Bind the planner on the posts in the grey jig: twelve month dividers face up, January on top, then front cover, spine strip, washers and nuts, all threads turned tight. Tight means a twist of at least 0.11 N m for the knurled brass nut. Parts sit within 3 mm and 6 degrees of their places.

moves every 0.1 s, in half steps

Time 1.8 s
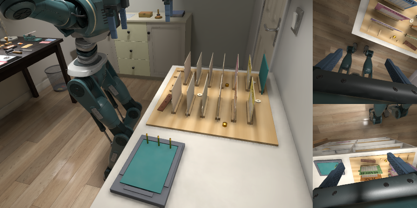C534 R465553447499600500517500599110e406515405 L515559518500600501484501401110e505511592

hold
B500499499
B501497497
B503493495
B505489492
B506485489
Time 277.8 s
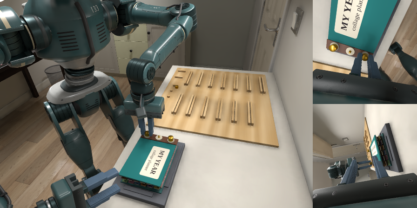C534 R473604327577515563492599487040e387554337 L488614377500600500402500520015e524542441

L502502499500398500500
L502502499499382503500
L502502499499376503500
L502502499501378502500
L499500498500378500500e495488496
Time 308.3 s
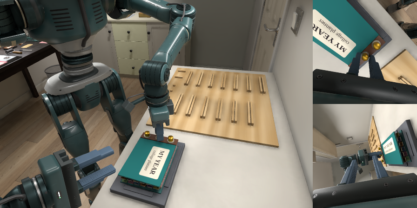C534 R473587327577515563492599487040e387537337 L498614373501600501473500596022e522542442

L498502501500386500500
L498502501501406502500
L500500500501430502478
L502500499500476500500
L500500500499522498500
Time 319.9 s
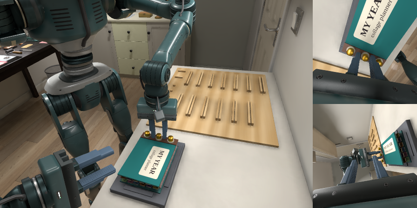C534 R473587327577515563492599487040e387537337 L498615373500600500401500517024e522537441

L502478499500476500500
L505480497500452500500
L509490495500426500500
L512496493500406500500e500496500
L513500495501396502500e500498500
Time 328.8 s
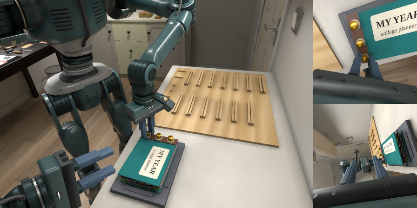C534 R473587327577515563492599487040e387537337 L489615377499600500424500435023e522536440

L499502503500502500500
hold
L500500500500500500534
L500492500
L498482501500498500500
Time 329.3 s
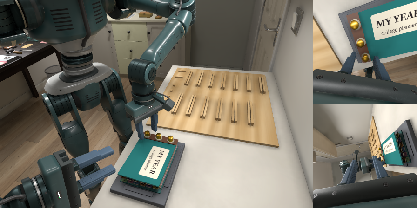C534 R473587327577515563492599487040e387537337 L489615377500600500424500435044e522536440

L496464505500490500500e505476502
L491448509500476500500e511464508
L484432517500456500500e512456510
L477422526500440500500
L475422529500434500500
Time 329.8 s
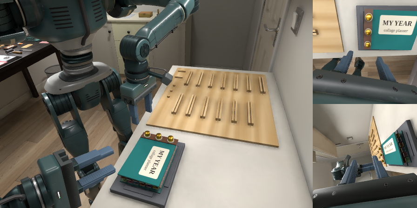C534 R473586327576515563492599487040e388536337 L485598381500600499451499413060e525526442

L475430529501434502500
L482446521501448502500
L487464514501464502500
L493484508500482500500
hold
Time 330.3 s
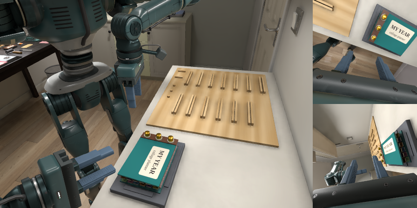C534 R473587327577515563492599487040e388536337 L481588386500600499483499401060e527520444

L500500500
hold
hold
hold
hold
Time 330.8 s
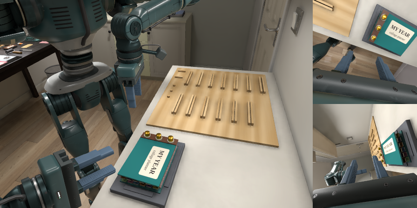C534 R473587327577515563492599487040e388536337 L481588386500600499483499401060e527520445

hold
hold
hold
hold
hold
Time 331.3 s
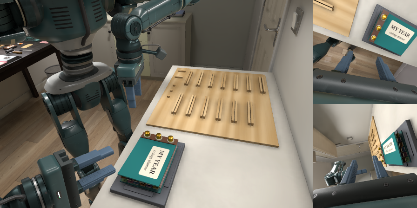C534 R473587327577515563492599487040e388536337 L481588386500600499483499401060e527520444

done
